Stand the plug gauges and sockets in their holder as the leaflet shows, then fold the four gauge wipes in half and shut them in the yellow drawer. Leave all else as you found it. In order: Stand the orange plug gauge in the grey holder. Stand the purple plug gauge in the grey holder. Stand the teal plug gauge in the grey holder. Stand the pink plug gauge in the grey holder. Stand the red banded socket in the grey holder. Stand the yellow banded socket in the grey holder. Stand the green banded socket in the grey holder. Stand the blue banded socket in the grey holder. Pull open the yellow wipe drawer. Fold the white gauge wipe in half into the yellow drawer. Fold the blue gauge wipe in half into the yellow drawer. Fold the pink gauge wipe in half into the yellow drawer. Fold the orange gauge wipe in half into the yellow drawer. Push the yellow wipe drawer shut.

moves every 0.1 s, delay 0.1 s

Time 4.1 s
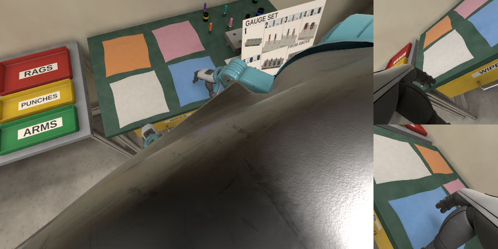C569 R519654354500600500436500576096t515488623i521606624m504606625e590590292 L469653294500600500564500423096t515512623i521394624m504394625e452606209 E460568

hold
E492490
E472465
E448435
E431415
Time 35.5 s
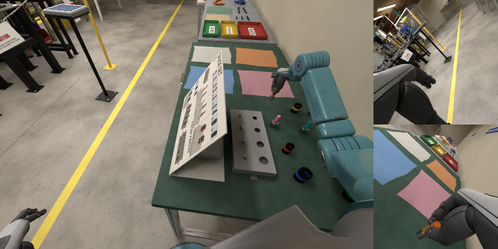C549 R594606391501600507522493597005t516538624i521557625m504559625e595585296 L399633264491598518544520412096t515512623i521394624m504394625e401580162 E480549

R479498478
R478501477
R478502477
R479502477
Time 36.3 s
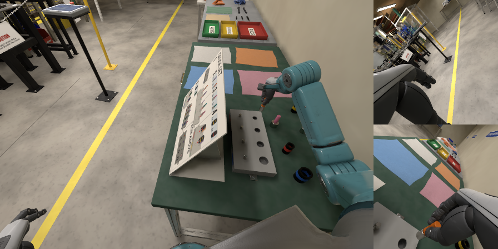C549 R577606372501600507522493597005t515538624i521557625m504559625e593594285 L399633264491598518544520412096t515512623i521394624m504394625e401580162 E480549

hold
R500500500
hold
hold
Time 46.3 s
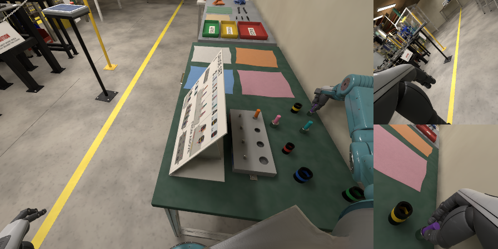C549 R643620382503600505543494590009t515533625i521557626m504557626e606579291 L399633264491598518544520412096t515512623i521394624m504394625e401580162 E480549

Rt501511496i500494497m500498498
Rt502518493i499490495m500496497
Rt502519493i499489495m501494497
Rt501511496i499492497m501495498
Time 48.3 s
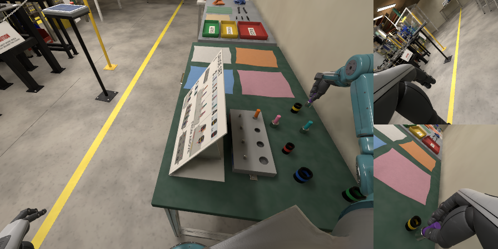C549 R623601374503600506537493593006t515536624i521556625m504557625e607584283 L399633264491598518544520412096t515512623i521394624m504394625e401580162 E480549

R463501483499496501500
R463500483499496501500
R462500483500496501500
R462501483500497500500
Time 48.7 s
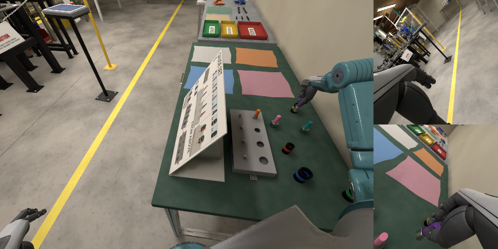C549 R607601367502600506532494595006t515536624i521556625m504557625e604590278 L399633264491598518544520412096t515512623i521394624m504394625e401580162 E480549

R463501483499497500500
R462500483499496500500
R462500483500496501500
R463500484500496501500
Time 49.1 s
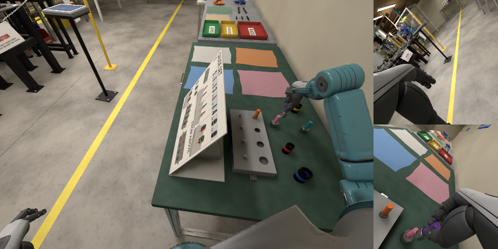C549 R591601359502600506527493596006t515536624i521556625m504557625e601594275 L399633264491598518544520412096t515512623i521394624m504394625e401580162 E480549

R468502487499497501500
R473504491499497500500
R474506492
R475506493500498500500
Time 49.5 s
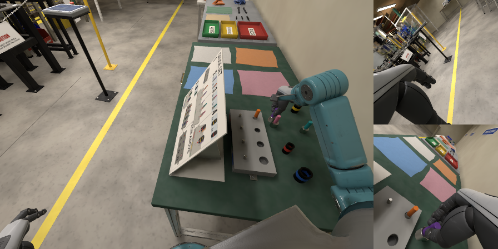C549 R579603355502600506524494597006t515536624i521556625m504557625e598597274 L399633264491598518544520412096t515512623i521394624m504394625e401580162 E480549

R479509494
R484511496
R491508498
hold
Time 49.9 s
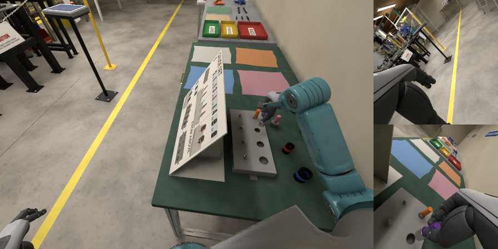C549 R572606353502600506523494597006t515536624i521556625m504557625e595599272 L399633264491598518544520412096t515512623i521394624m504394625e401580162 E480549

hold
R500500500
hold
R500505500
R501513501
R501517501
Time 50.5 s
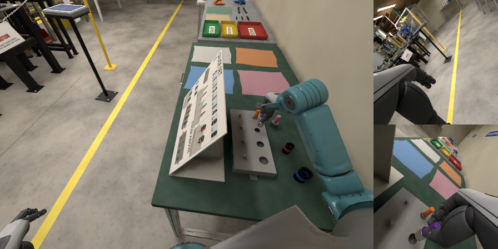C549 R572608353501600506523494597006t515536624i521556625m504557625e595600271 L399633264491598518544520412096t515512623i521394624m504394625e401580162 E480549

R500514500
R499509500
R500506500
R500504500
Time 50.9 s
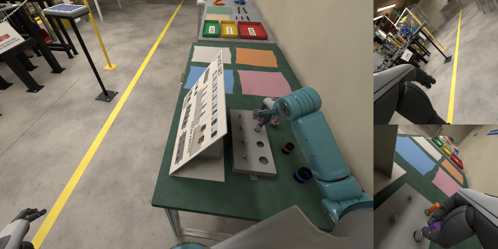C549 R572613353501600506522494597006t515536624i521556625m504557625e594601269 L399633264491598518544520412096t515512623i521394624m504394625e401580162 E480549

R500503500
R500503500
R500504500e503498497
R500503500
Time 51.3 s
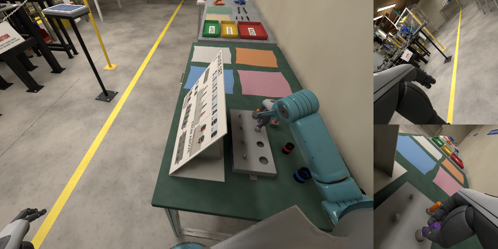C549 R572615353501600506523494597006t515536624i521556625m504557625e594601268 L399633264491598518544520412096t515512623i521394624m504394625e401580162 E480549

hold
hold
hold
R500502500
R500504500t501516494m501493496
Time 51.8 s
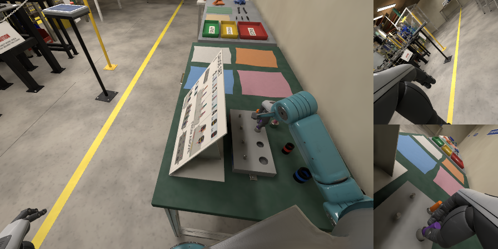C549 R572616353501600506523494597006t515536624i521556625m504557625e594601267 L399634264491598518544520412096t515512623i521394624m504394625e401580162 E480549

R500505500
R500504500
R500504499
R500504499
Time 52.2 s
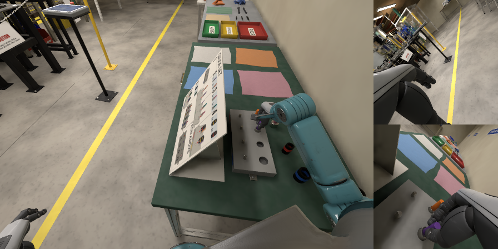C549 R572618353501600506523494597006t515536624i521556625m504557625e594601266 L399634264491598518544520412096t515512623i521394624m504394625e401580162 E480549

R500503500
hold
hold
hold
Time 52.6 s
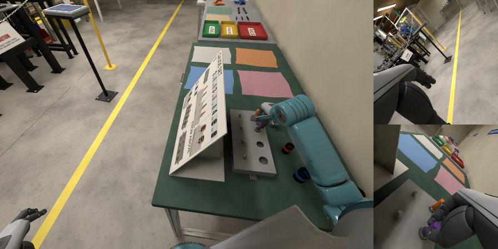C549 R572618354501600506523494597006t515536623i521556625m504557625e594602266 L399634264491598518544520412096t515512623i521394624m504394625e401580162 E480549

R500501500t500508497i500495498m500496498
R500500500t500499500i500499500m500499500
Ri500501500m500501500
R500500499t500499500i500502500m500502500
Rt500499500i500502500m500503500
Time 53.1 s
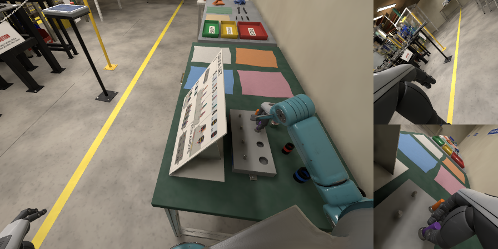C549 R572618353501600506522494597009t515534624i521558625m504559625e594602266 L399634264491598518544520412096t515512623i521394624m504394625e401580162 E480549

R500499500t500498500i500503500m500503500
R500495500t500491500i500511500m500510500
R500489500t500489500i500513500m500512500
R500480500
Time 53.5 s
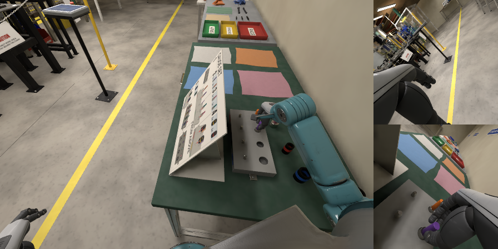C549 R572616353501600506522494597026t515527624i521567625m504568625e594601267 L399634264491598518544520412096t515512623i521394624m504394625e401580162 E480549

R500474500
R500481501
Rt500499501
hold
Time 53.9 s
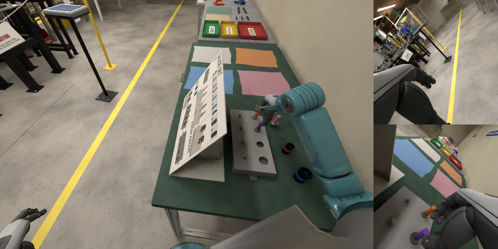C549 R572609353501600506522494597035t515522624i521572625m504572625e595600271 L399634264491598518544520412096t515512623i521394624m504394625e401580162 E480549

hold
R513497500
R526495500500502500500
R532495501
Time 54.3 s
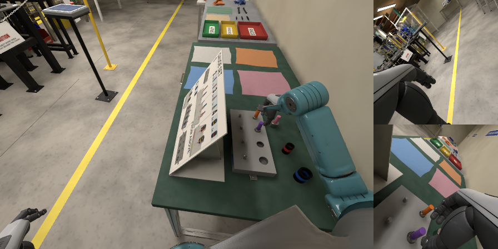C549 R577608353501600506523494597036t515522625i521572625m504572625e597599270 L399634264491598518544520412096t515512623i521394624m504394625e401580162 E480549

R532496501500502500500
R534497502500503500500
R536500503500503500500
R537502503500502500500
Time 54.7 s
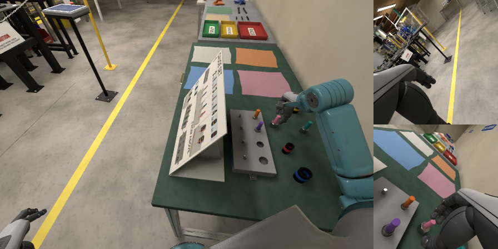C549 R591607354501600506527494596036t515522625i521572625m504572625e601596267 L399634264491598518544520412096t515512623i521394624m504394625e401580162 E480549

R537502503500502499500
R537502503500503499500
R536502503500503500500
R537502503500503500500
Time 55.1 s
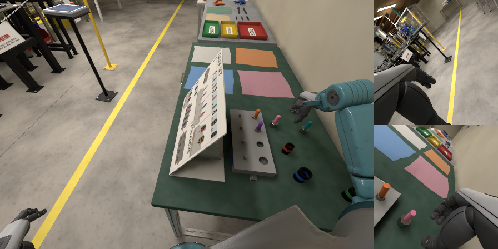C549 R607608356501600505530494595036t515522625i521572625m504572625e605594266 L399634264491598518544520412096t515512623i521394624m504394625e401580162 E480549

R537503503
R536508502
R534512501
R522509500
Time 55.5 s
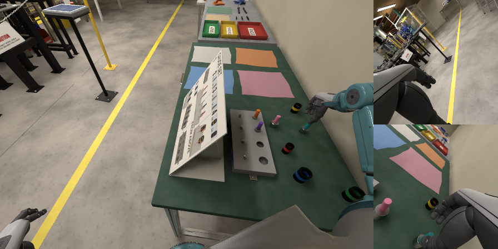C549 R622611357501600505531495595036t515522625i521572625m504572625e608592265 L399634264491598518544520412096t515512623i521394624m504394625e401580162 E480549

R508504500
hold
R499500500500501500500
hold
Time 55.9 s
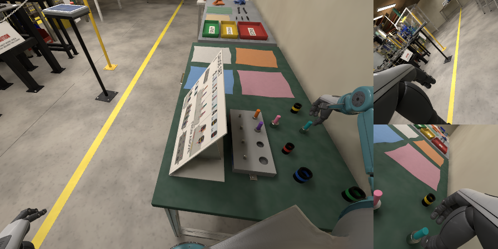C549 R624612357502600505532494595036t515522625i521572625m504572625e608592264 L399634264491598518544520412096t515512623i521394624m504394625e401580162 E480549

hold
R499507500t500502499
R498513500t501507499i500497500m500499500
R499516500t500503500i500496500m500496500
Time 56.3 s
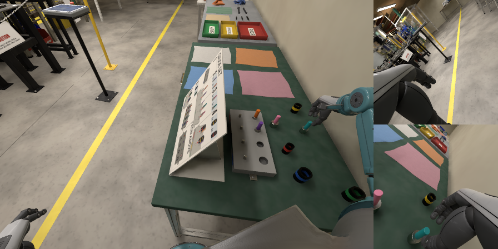C549 R623614357502600505532494594033t515524624i521571625m504572625e607593264 L399634264491598518544520412096t515512623i521394624m504394625e401580162 E480549

R500514500t500505500m500498500
R500513500t500499500i500499500
R500512499t500502500i500498500m500499500
R500508500t500498500i500500501
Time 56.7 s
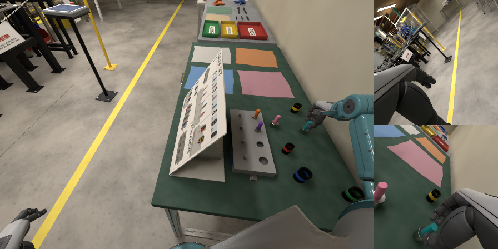C549 R623620357502600505532495594027t515527624i521568625m504570625e605594263 L399634264491598518544520412096t515512623i521394624m504394625e401580162 E480549

Ri500501500
Ri500501500
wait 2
Rt500504500i500495500m500496500
hold
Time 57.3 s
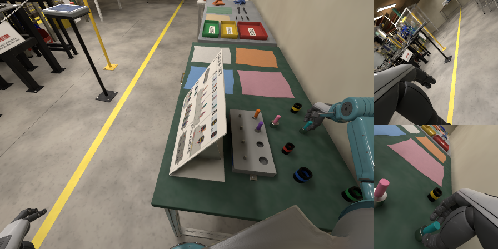C549 R623621357502600505532495594027t515526624i521568625m504568625e605595263 L399634264491598518544520412096t515512623i521394624m504394625e401580162 E480549

Ri500495500m500496500
Rt500503500i500495500m500496500
Rt500503500i500495500m500496500
Rt500503500i500494500m500496500
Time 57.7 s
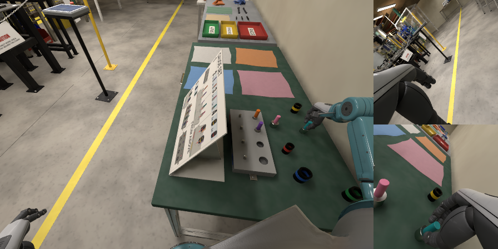C549 R623621357502600505532494594016t515530624i521561626m504562625e605595263 L399634264491598518544520412096t515512623i521394624m504394625e401580162 E480549

Rt500503500i500494500m500496500
Rt500503500i500494499m500496500
Rt500503500i500494499m500495500
Rt500499500i500499500m500495500
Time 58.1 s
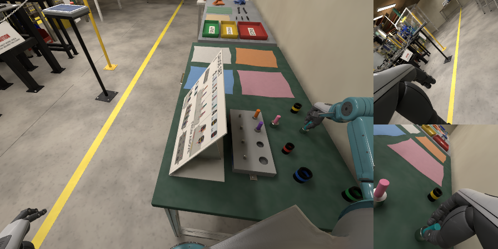C549 R623621357502600505532494594009t515533624i521555625m504558625e605595263 L399634264491598518544520412096t515512623i521394624m504394625e401580162 E480549

Rt500504499i500498499m500500499
Rt501512496i499494497m500499498
Rt501515495i499492497m500498498
Rt501512496m500496498
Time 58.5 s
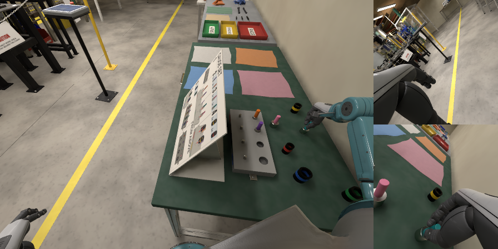C549 R623621357502600505532495594004t516537623i521551624m504559625e605595263 L399634264491598518544520412096t515512623i521394624m504394625e401580162 E480549

Rt500509497m501493497
Rt500509497m501492497
hold
Rt500510497
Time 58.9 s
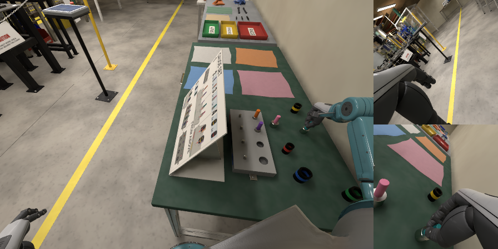C549 R623621357502600505532494594002t516537623i520550624m504559625e605595263 L399634264491598518544520412096t515512623i521394624m504394625e401580162 E480549

Rt499511497m501492497
Rt499508498i500497499m500494498
Rt500503499i500499500m500498499
Rt500499500i500501500m500500499
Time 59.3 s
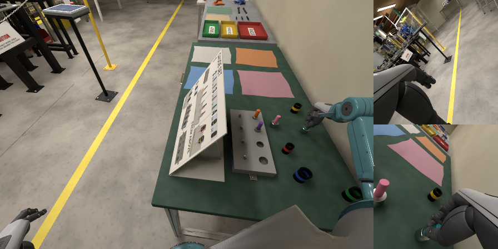C549 R623621357502600505532494594002t516537623i521550624m504559626e605595263 L399634264491598518544520412096t515512623i521394624m504394625e401580162 E480549

Rt500498500i500501500m500501500
Rt500498500i500502500m500502500
Rt500497500i500503500m500502500
Rt500494500i500508501m500505500
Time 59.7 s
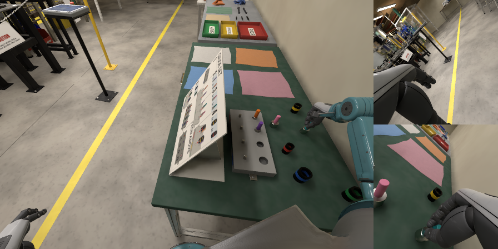C549 R623621357502600505532494594007t516535623i521552624m504561626e605595263 L399634264491598518544520412096t515512623i521394624m504394625e401580162 E480549

Rt499491501i500514501m500507500
Ri500513501
Ri500509501
hold
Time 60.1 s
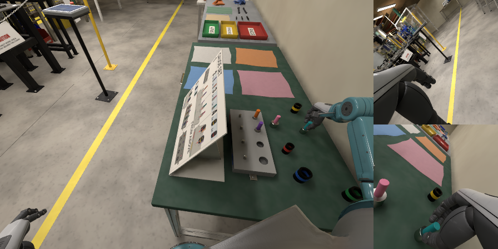C549 R623621357502600505532495594026t515526624i521566625m504568626e605595263 L399634264491598518544520412096t515512623i521394624m504394625e401580162 E480549

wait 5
R500500499
R501500498i500501500
hold
hold
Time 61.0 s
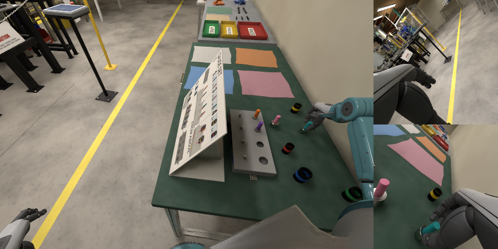C549 R624621356502600505532494594028t515526624i521568626m504568626e605595262 L399634264491598518544520412096t515512623i521394624m504394625e401580162 E480549

hold
Rt500505500i500494500m501494500
hold
Rt500505500i500493500m500494500
Rt500504500i500493500m500494500
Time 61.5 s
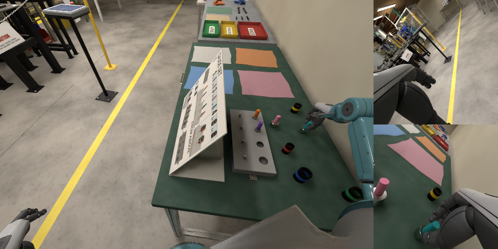C549 R624621356502600505532495594017t516530624i521562626m504563626e605595262 L399634264491598518544520412096t515512623i521394624m504394625e401580162 E480549

Rt500504500i500493500m500494500
Rt500504500i500493499m500494499
Rt499505500i500494499m500494499
Rt500502499i500497499m500499499
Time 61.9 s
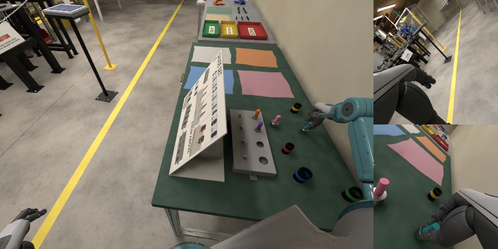C549 R624621356502600505532494594009t515533625i521556626m504556626e605595262 L399634264491598518544520412096t515512623i521394624m504394625e401580162 E480549

Rt500506498i500496498m500499499
Rt501510496i500494497m500498498
Rt501511497i500493498m500497499
hold
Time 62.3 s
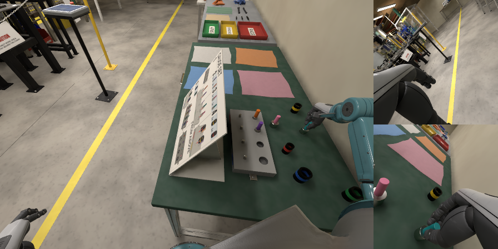C549 R624621356502600505532495594007t515534624i521555625m504557625e605595262 L399634264491598518544520412096t515512623i521394624m504394625e401580162 E480549

Rm500496498
hold
hold
R500498499 L500498500e504502499
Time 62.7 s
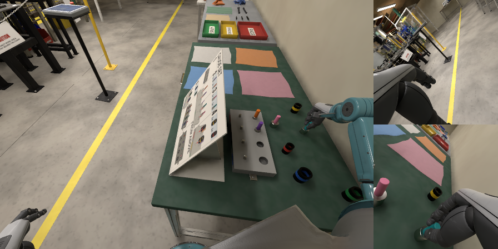C549 R624621356502600505532495594006t515535624i522554626m504557625e605595262 L399634264491598518544520412096t515512623i521394624m504394625e401580162 E480549

R500492499e501493498 L500492500e512502497
R500483500501500500500e500484499 L500484500e518499496
R500476500e500478500 L500476500e518493496
R500471500e501476501 L500472500e515490497
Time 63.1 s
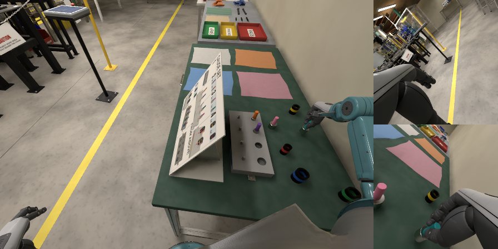C549 R623620358502600506532494594006t515535624i522554625m503557625e605595263 L398633266491598518544520412096t515512623i521394624m504394625e406585163 E480549

R500473500e501477501 L500474500e512488498
R500476500e501477501 L500477500e511487499
R500478500e500478500 L500478500e510486499
R500477500e500478501 L500478500e510486500
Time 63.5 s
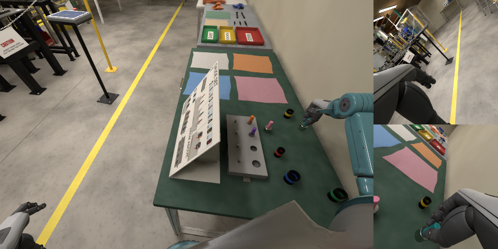C549 R622619360502600506532494594006t516535624i522554625m503557625e604595266 L397632268491598518543520412096t515512623i521394624m504394625e410589165 E480549

R500478500e500478501 L500479500e510487500
R500481500e499479500 L500481500e511488500
R500486500e498481499 L500486500e513489501
Le512495501
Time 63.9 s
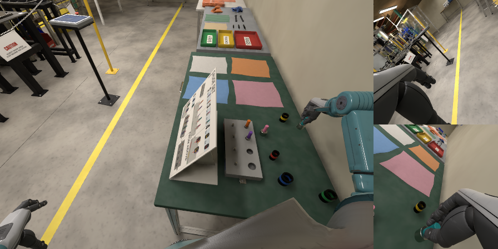C549 R621620362502600506532494594006t516535624i522554625m503557625e603595268 L396633270491598518544520412096t515512623i521394624m504394625e414593167 E480549

hold
hold
hold
hold
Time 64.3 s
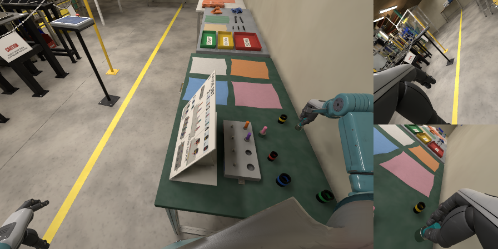C549 R621621362502600506532494594006t516535624i522554625m503557625e603595268 L396634270491598518544520412096t515512623i521394624m504394625e416594167 E480549

R500499500
R492500496500499500500
R478501489499498500500
R467502482499497499500
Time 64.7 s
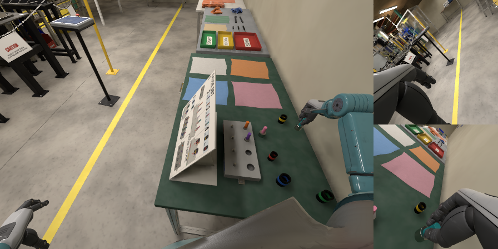C549 R617621360502600506531494595006t516535624i522554625m503557625e602597266 L396634270491598518544520412096t515512623i521394624m504394625e415594167 E480549

R464503480500496500500
R464503480500496500500
R464503481500496500500
R464503481500497500500
